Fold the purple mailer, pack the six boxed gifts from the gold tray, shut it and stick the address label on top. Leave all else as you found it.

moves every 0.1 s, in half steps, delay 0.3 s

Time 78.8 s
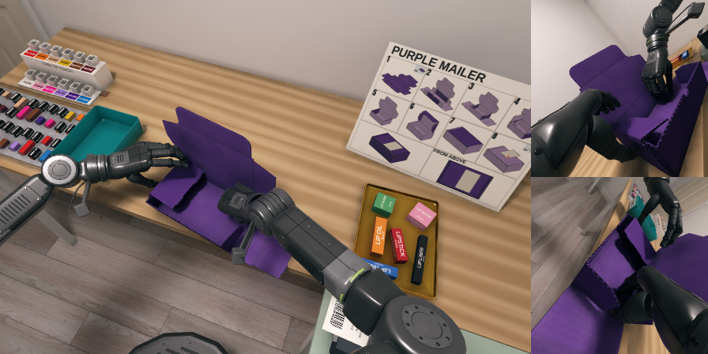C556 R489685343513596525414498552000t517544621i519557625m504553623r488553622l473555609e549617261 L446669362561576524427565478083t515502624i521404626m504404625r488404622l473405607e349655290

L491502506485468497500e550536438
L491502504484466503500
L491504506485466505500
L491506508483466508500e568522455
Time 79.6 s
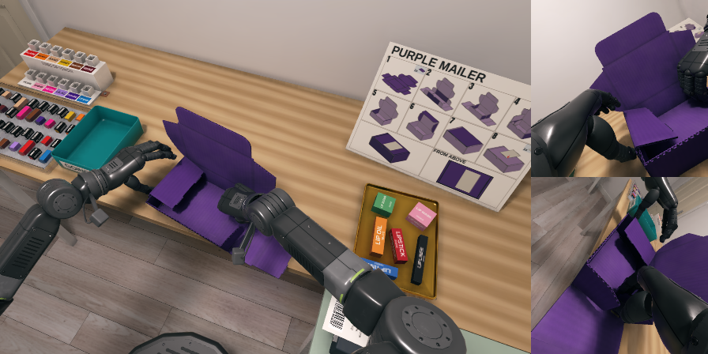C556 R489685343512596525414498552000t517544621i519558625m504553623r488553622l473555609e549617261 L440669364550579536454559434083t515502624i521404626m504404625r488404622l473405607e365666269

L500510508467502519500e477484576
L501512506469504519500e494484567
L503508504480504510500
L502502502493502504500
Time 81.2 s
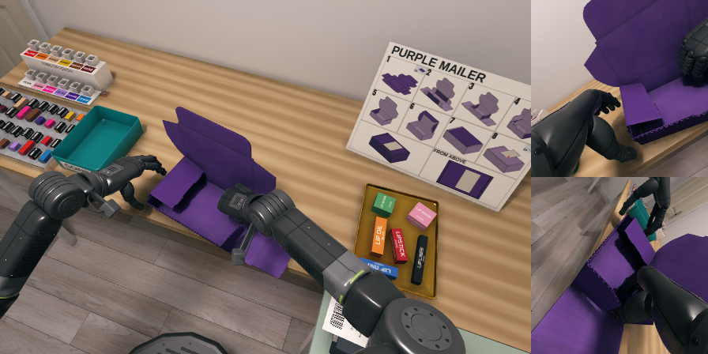C556 R489685343512596526415497552000t517544621i519557625m504553623r488553622l473555609e549617261 L435674355525595516460526412083t515502624i521404626m504404625r488404622l473405607e367666272

L518496517496490503500e518498527
L519496525496496501500e507492543
L518496527e498490547
L512496518498500500500e497492533
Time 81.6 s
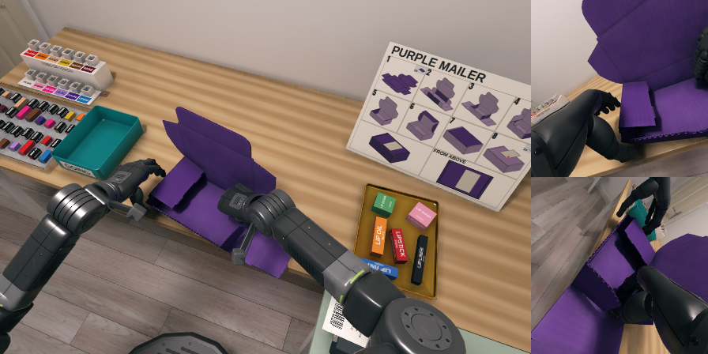C556 R489685343512596526415497552000t517544621i519557625m504553623r488553622l473555609e549617261 L437674354516596521478524405083t515502624i521404626m504404625r488404622l473405607e373667271

L504498509t502498501
Lt503497501
Lt503496501
hold
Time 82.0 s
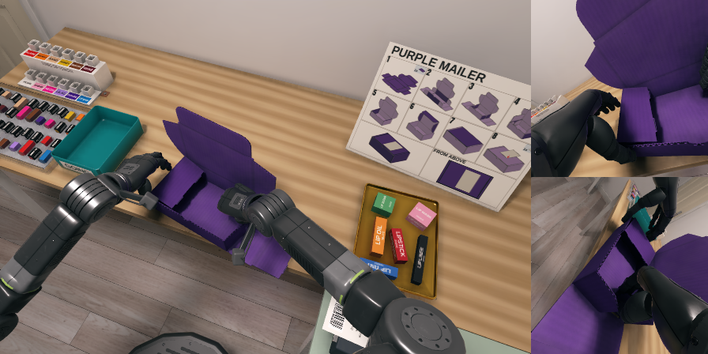C556 R489685343512596526414497552000t517544621i519557625m504553623r488553622l473555609e549617261 L440673358515597520480522405086t513504624i521404626m504404625r488404622l473405607e373665280

L502498502506504501500t503496501e480498504
L506496501513510501500t503496501
L509500502507516505500t503495501
L511504502497520507500
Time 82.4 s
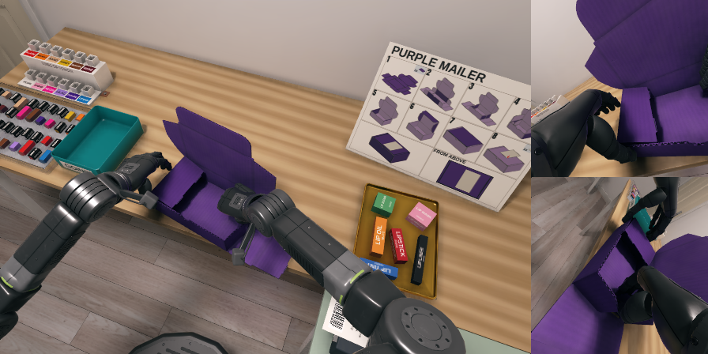C556 R489685343512596526415497552000t517544621i519557625m504553623r488553622l473555609e549617261 L440673358515597520480522405085t514504624i521404626m504404625r488404622l473405607e373665280

L511510502493514506500
L513514501495508503500
L512520499
L512522498
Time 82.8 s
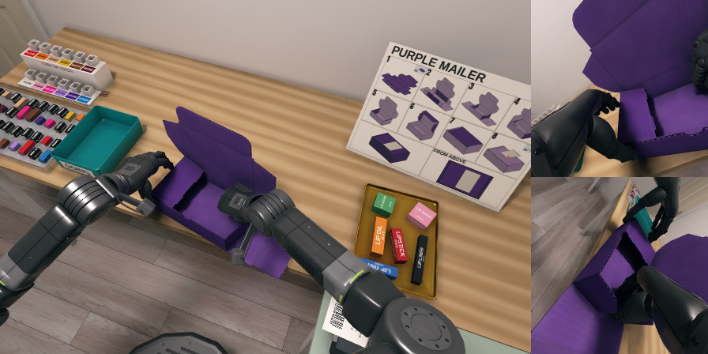C556 R489685343512596526415497552000t517544621i519557625m504553623r488553622l473555609e549617261 L441672357514596523470526408085t516503624i518403625m504404625r488404622l473405607e368664283

L512522498t501496501i505502501
Lt500496501i506504501
hold
Li507506501
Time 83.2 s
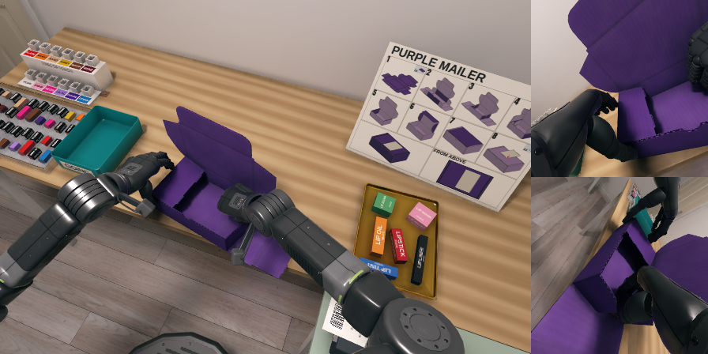C556 R489685343512596526415497552000t517544621i519557625m504553623r488553622l473555609e549617261 L441673357514596523468526409085t516503624i516402625m504404625r488404622l473405607e368664283

Lt500495500i508506501
Li508507502
Li509507502
L511512492i509508503
L510510488
Lt499495501i509510503
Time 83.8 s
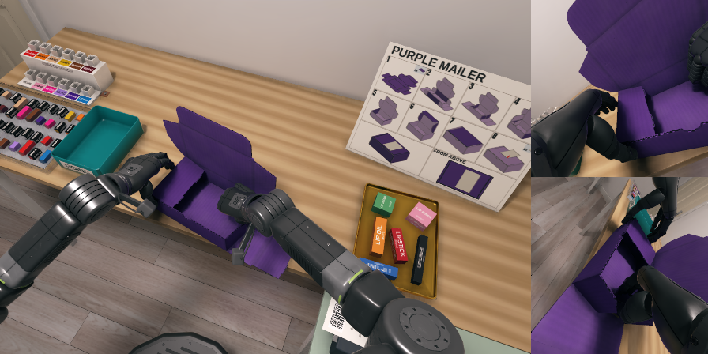C556 R489685343512596525415497552000t517544621i519557625m504553623r488553622l473555609e549617261 L441673358514596523468526409086t516503624i517401624m504403625r488404622l473405607e368664283

Li510512503
L513512493i510513502
Lt499498500i510514502
Li510515502
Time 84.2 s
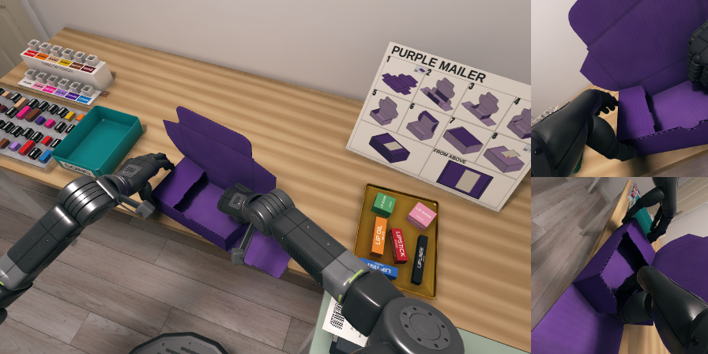C556 R489685343512596525415497552000t517544621i519556625m504553622r488553622l473555609e549617261 L441673357514596523469526409084t516500625i518399625m504403625r488404622l473405607e368664282

Lt498499500i509516502
L514510491i509516502
L513502493504506497500t498499500i509517502
L511492496511508494500t499499500i508518502
L515492493510522498500t499499500
L515500495506536507500
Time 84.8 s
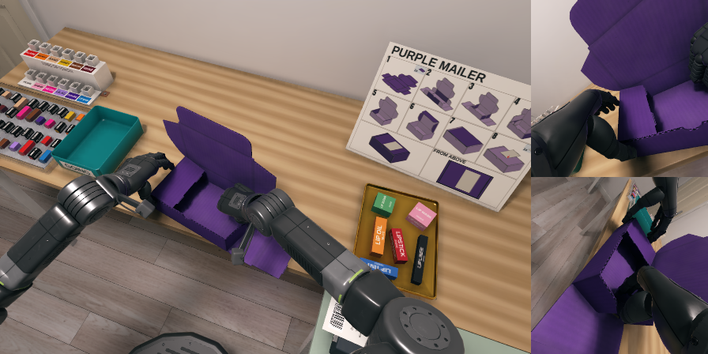C556 R489685343512596525415497552000t517544621i519556625m504553622r488553622l473555609e549617261 L441673357513596523470526408084t515501625i521400625m504403625r488404622l473405607e368664282

L512502499502540512500t501499501i496493500
L512504499499538513500t502499501i493488499
L514504497499536515500i493488499
L514506497500534518500t502498500
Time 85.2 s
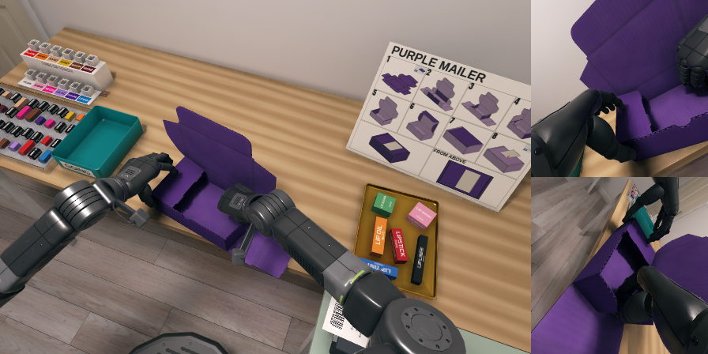C556 R489685343512596526415497552000t517544621i519557625m504553623r488553622l473555609e549617261 L443672356518594528458533415077t513502624i529418627m504404625r488404622l473405607e363663282

L514508497498534521500
L513510495499532523500
L513512495499528527500
L511514496498522531500m500502501
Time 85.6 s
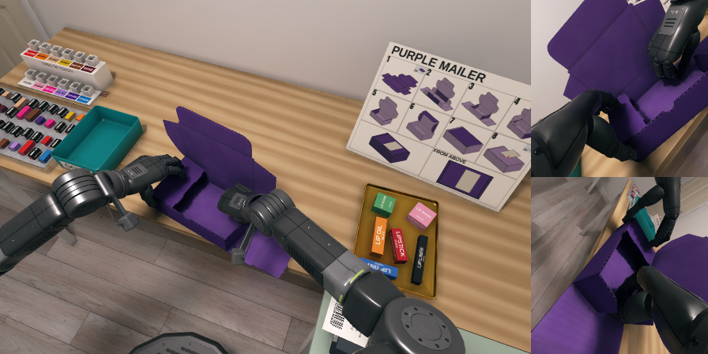C556 R489685343512596526415497552000t517544621i519557625m504553623r488553622l473555609e549617261 L446672354513596524433526430084t514503625i522405626m504404625r488404622l473405607e357658292

L512516498499518533500
L510518498501514535500
L508520498503508536500
L506522501506502538500
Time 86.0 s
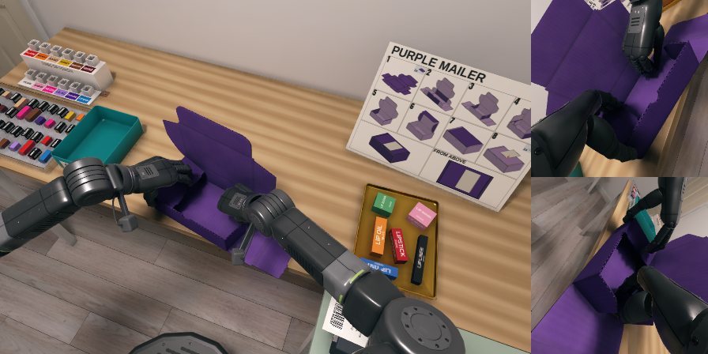C556 R489685343512596526415497552000t517544621i519557625m504553623r488553622l473555609e549617261 L448674353499598522417511446084t515502624i521405626m504403625r488404622l473405607e359653302

L505520503508494537500
L503518504509488533500
L501516504512482530500m500501500
L499516504514480526500t499498501
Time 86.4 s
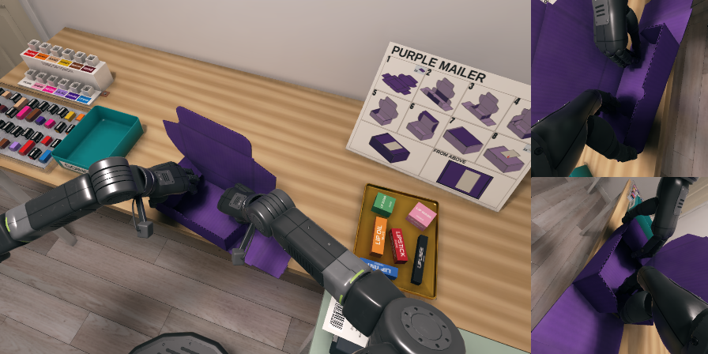C556 R489685343512596526414497552000t517544621i519557625m504553623r488553622l473555609e549617261 L448678352474593525413489451083t516502624i521405626m504404626r488403622l473405607e368651308

L499510504509486514500t499500500m500499500r499502500
L499504504503494505500t499501500
Lr499503500
Lr499504500
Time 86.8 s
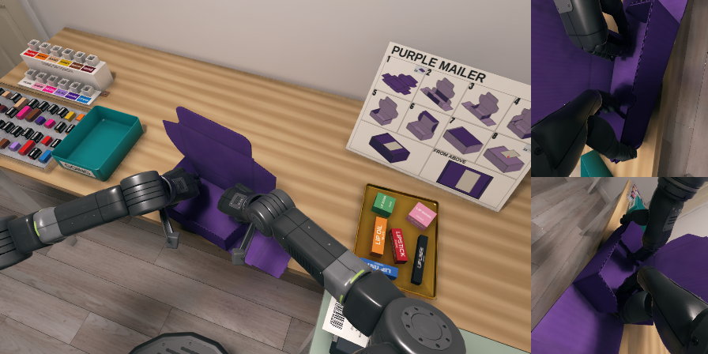C556 R489685343512596526414497552000t517544621i519557625m504553623r488553622l473555609e549617261 L448681352451582529424476440082t516501625i521405626m504405626r488402622l473405607e378651310

L499502504
L498508502495498503500i500499500r499504500l499500500
L498512502493498508500t500495500i500502500m500501499r500506501l500503501
L498516502t500491501i500504501m500502500
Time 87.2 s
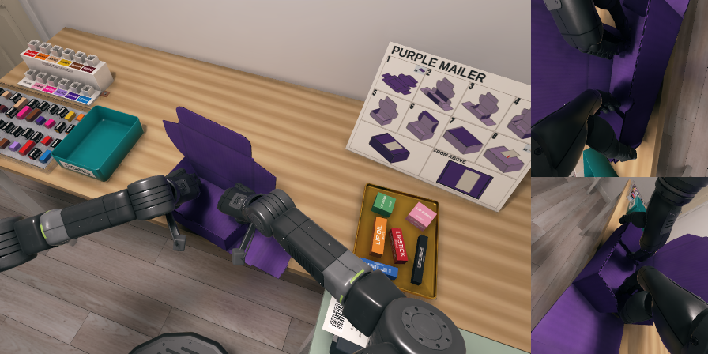C556 R489685343512596526414497552000t517544621i519557625m504553623r488553622l473555609e549617261 L448681352449581529426475438083t515502625i521405626m504404626r488402621l473405607e380651309

R505540495 L496520501496500503500
R503534495 Li501503500m500502500r500504500l499499500
R502528498495500497500 L493518504t501498500i502502500m500501500
R500520498e498500502 Lt501500500i503501500
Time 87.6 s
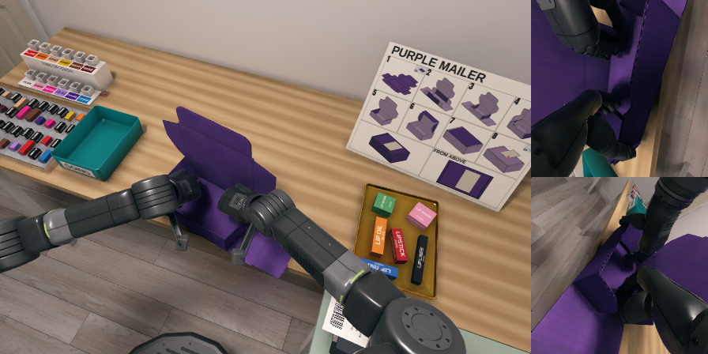C556 R489685343512596526414497552000t517544621i519557625m504553623r488553622l473555609e549617261 L448682352447580528426472438079t514499625i519406626m504405625r488406622l473410609e381650310

R500514500498500498500 Lt501500500m500499500
R498508502 Lt501500500
R498502502500500500500 Li503499500
R496500503 Lt501500500
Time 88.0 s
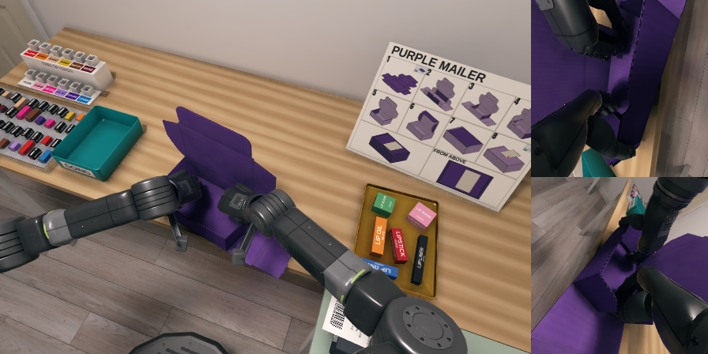C556 R489685343512596525415497552000t517544621i519557625m504553623r488553622l473555609e549617261 L448682352448581528426473439077t515499625i518407625m504406625r488408621l472409608e381651309

hold
Rt501518492i501483494m500496499r500499500l499499500
hold
hold
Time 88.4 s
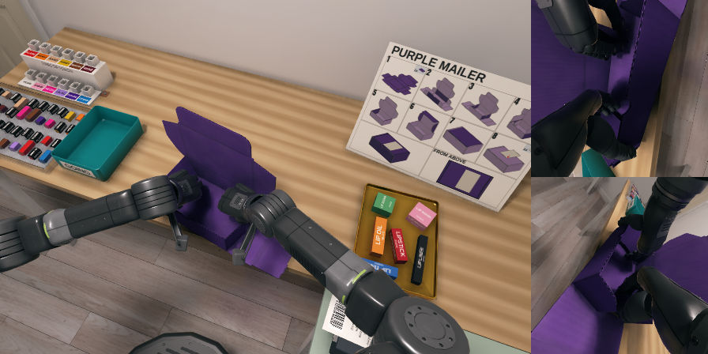C556 R489685343512596526415496552000t517544621i519558625m504554623r488553622l473555609e549616261 L449682352448581528426473439079t515500624i518407625m504406625r488409621l472408608e381651309

Lt499500500
hold
Li503498500
R496500503
R498496502
hold
R496498503
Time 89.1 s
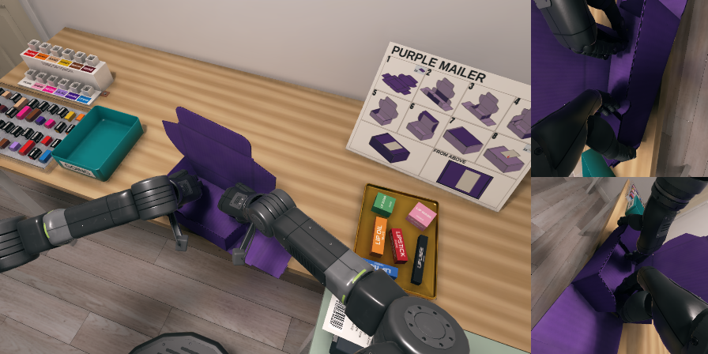C556 R489685343512596526415496552000t519544622i521557626m504553623r488552622l472554609e549616261 L449682352448581528426473439080t515501624i518407625m504406625r488409621l472408608e380651309

hold
hold
hold
Li502498500m500499500
L490516500t500501500i502497500m500498500r500497500l500497499
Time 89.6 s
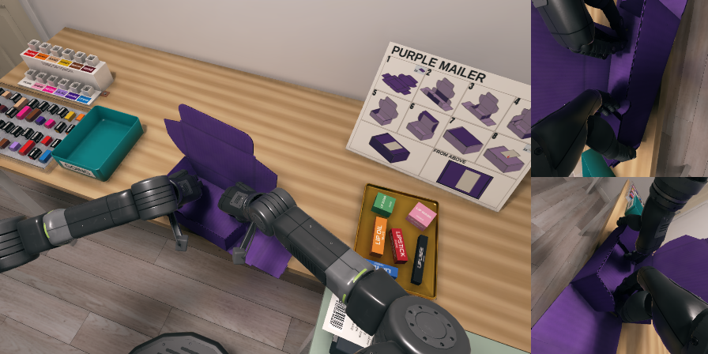C556 R489684343512596526415496552000t519544622i521557626m504553624r488552622l472554609e549616261 L449682352448581528426473439080t515501624i518407625m504406625r488409621l472408608e380651309

Lt500502500i502495500m500497500r500495500l500494498
Lt501503500r500493500l500494497
Li502494500
Rt499519490i498483492 Li503494500r499495500
Li503493499
L490516502i504492499r499497500
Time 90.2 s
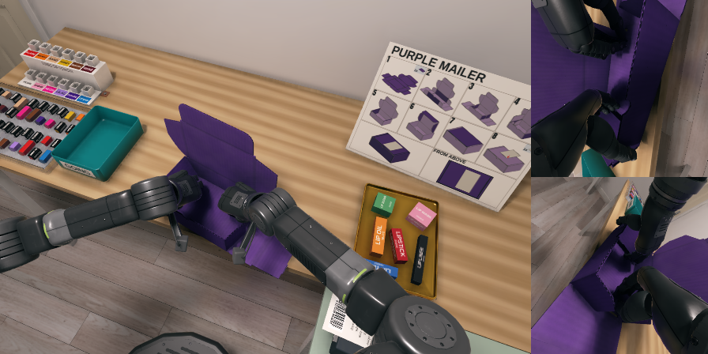C556 R489684343512596526415496552000t519544622i521557626m504553624r488552622l472554609e549616261 L448682352448581528426473439084t515504624i518407625m504403625r488404621l473405607e380651309

Rt499519491i501484493 Li505491499
Li505491499
Li506490498r500500501
Lr500501501
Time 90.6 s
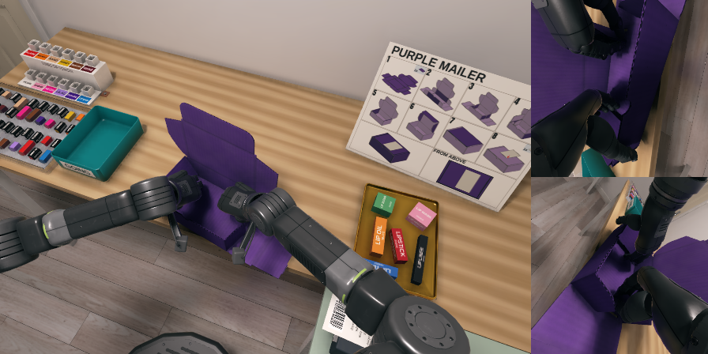C556 R489684343512596526415496552000t517544621i518557625m504553624r488552622l472554609e549616261 L448682351448581528426473439085t515505624i518406626m504403625r487400621l473405607e380651309

Li507489498
Li507489498r499502500
Li508488498
R496508503t499515493i500485494 Li508487497r499503500
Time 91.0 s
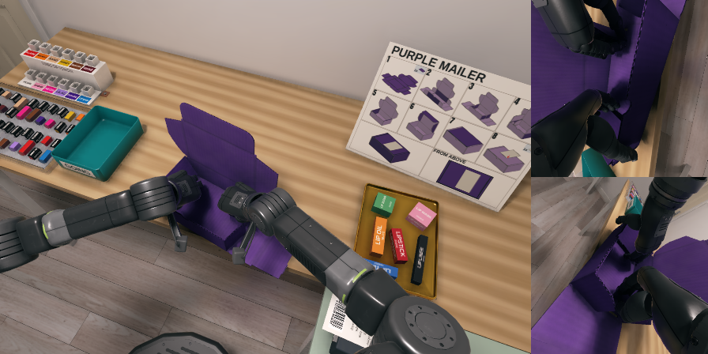C556 R489684343512596526415496552000t518544622i520557626m504553624r488552622l472554609e549616261 L448682351448581528426473439086t515505624i518406626m504403625r488399622l473405607e380651309

R496518503t498513495i500487495m501498499 Li509487497
R498528502t498511496i499488496 L492518502i509486496r499503500
R498536500t497510496m500500499 Li509486496
R500540500t499509496i500490496m499501500 Lt499499500i509487496r499503500
R504540499i501491497 Li509488497
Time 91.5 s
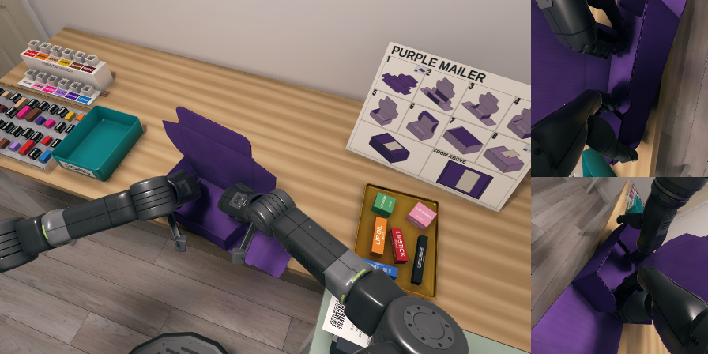C556 R489685343512596526415496552000t518544622i521557626m504552623r488552622l472554609e549617261 L448682352448581528426473438086t516505624i519405626m504403625r488400622l473405607e380651309

Rt499510497m500501501 Lr500504501
Ri500493498 Li510488497r500504501
Rt498510497
L498514502495500505500r499504501
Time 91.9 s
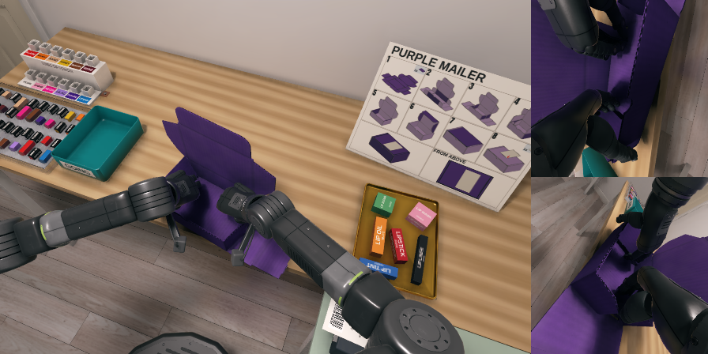C556 R488685344511595528415494552000t518541622i520555625m504553623r488552622l472554609e548617261 L447682351448580528426474438087t515504624i520403625m504403625r487400621l473405607e380651309

L501508504498504502500
Rt499509497 L505502505502506500500
L506496507504506497500r499503500
L504492509504500497500i505494499
L500490510508492498500i499501501r500500499e503496505
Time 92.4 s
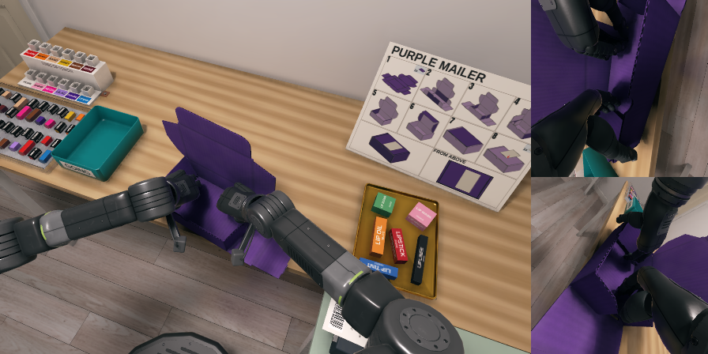C556 R488685344510596528415494552000t518541623i520555625m504553624r488552622l472554609e548617261 L447681352448580530426475438087t515504624i523401625m504403625r488402622l473405607e380651309

L498492511506484501500i493509503r500499500
L494498509503482504500i492511503r500498500
L492502510499482504500t499499501
L490506510497482507500
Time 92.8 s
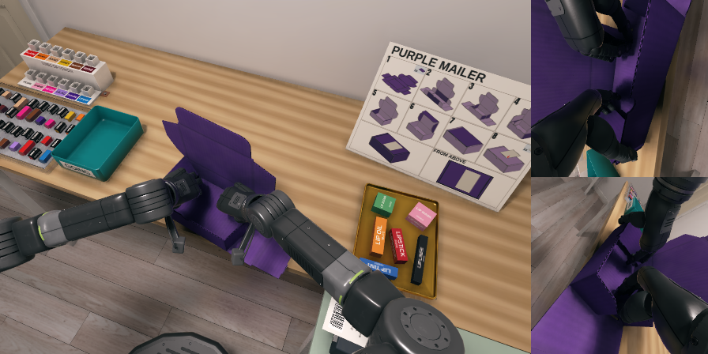C556 R488685344510596528415494552000t518541623i520555625m504553624r488552622l472554609e549617261 L448680353450580534425480437093t515504624i530391623m504403625r487405622l473405607e379651310

L488508509495482507500i499502500r498501501
L488510509495484507500i499500500r498503501l499498499
L486512509493486506500t501495501i499501500m500501500r498507501l500501501
L482516510491486506500
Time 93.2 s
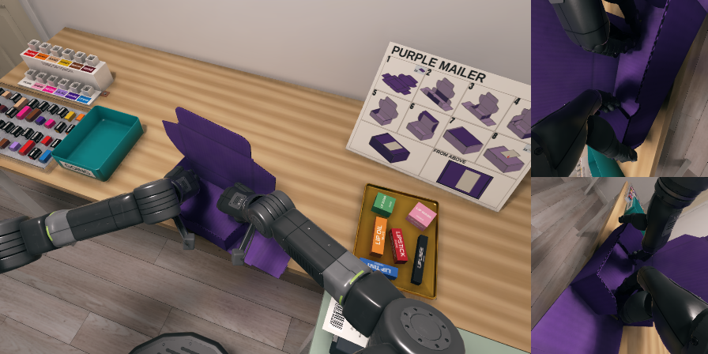C556 R488685344510596528415494552000t518541623i520555625m504553624r488552622l472554609e549617261 L447679353444578528434478428089t514505624i522401626m504403625r489401621l473405607e383651310

L480516510
L482516510493490506500
hold
hold
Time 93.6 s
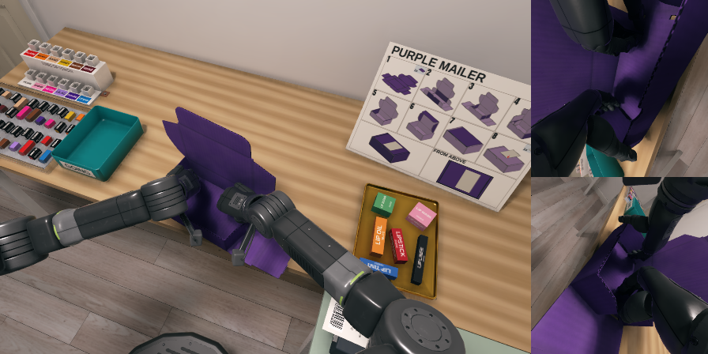C556 R488685344510595528415494552000t518541623i520555625m504553624r488552622l472554609e548617261 L447679353441577522439475425087t514504625i521403626m504403625r490398620l473406607e386650310

L491510506498506498500
L498504502499518494500
L505498503499520486500
L507492503500514480500r499505501
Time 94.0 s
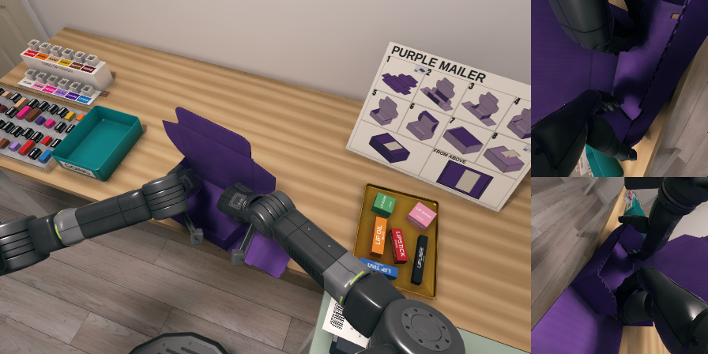C556 R488685344510596528415494552000t518541623i520555625m504553624r488552622l472554609e548618261 L447679353440577521440474424086t514504625i521403626m504403625r490397619l473406607e386650310

L501488506500506471500
L497488507499498465500
L494486509498496464500
L491486508498496464500
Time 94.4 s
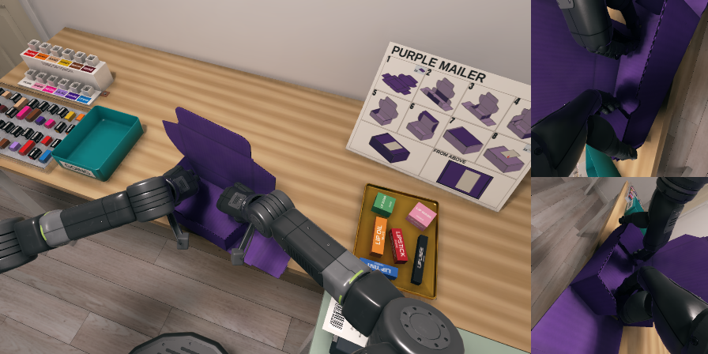C556 R488685344511596527415494552000t518540623i520555625m504553624r488552622l472554609e548617261 L448679353451582530428482433084t515502625i521403626m504403625r488406622l473406607e379651309

L491488508498494464500
L493488508501494465500t499498500
L491490508501492465500e456504477
L489490508499492465500
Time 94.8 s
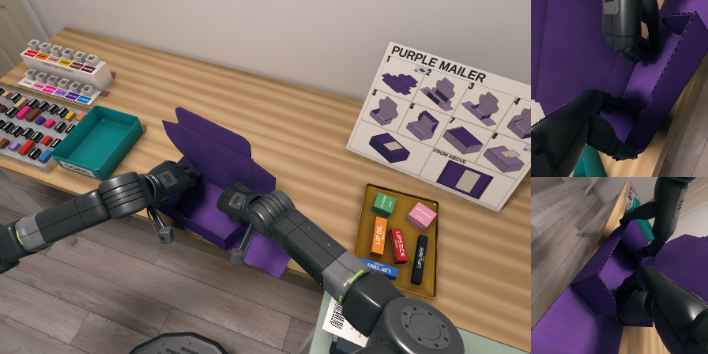C556 R488685344510596528415494552000t518540623i520555625m504553624r488552622l472554609e549617261 L448676353474592530427501432084t516502625i521403626m504403625r488406622l473406607e370653305

L489490508499490465500i500501500m500501500
L489492508499488465500t499501500i500499500m500499500r500495500l499496498
L488492509499488465500t499502499
L487494507499488465500
